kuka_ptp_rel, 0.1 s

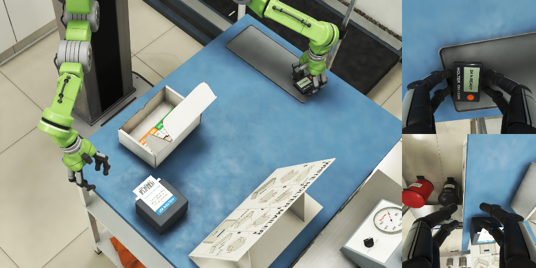R joints 49 -2 80 34 67 -130 -90, 468 -517 108, 33 12 -94, -9 99 10, 40, tips 18 -28 146, 18 28 147, -18 28 147, -18 -28 147. L joints 9 59 10 21 35 -109 15, 693 291 23, 0 0 -100, -98 20 0, 62, tips 19 39 147, 18 -39 146, -18 -39 146, -18 39 146. Torso joints 685. Base. Camera 1141 -946 1581, -31 44 -84, 75 66 7

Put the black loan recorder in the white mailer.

R: PTP_REL {A1 -0.01, A2 0.02, A3 -0.05, A4 0.02, A5 -0.02, A6 0.02, A7 -0.01}
R: GRIP(40.2)
L: PTP_REL {A1 0.00, A2 0.07, A3 -0.08, A4 -0.04, A5 -0.04, A6 0.07, A7 -0.03}
L: GRIP(62.2)
